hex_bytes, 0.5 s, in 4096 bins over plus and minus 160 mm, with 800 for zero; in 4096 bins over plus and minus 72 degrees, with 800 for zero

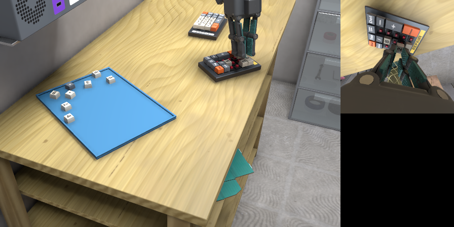R 195 470 892, 10 97 -24, 90 1 43, 15. Camera 539, 1 61 79, 100 -1 0

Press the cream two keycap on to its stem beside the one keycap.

80981E8217F28007DDF33
